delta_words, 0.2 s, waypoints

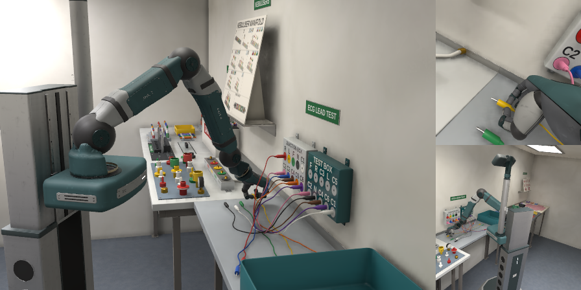R 138 556 1557, -6 95 32, 98 0 20, 0, tips 18 35 106, 19 57 108, 7 43 69. Base. Camera 575, 0 22 98, 100 0 0

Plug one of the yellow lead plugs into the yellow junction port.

R left 16 up 43 away 9 tipright 1 close 1t500502499i501497499m500500497 B500500500
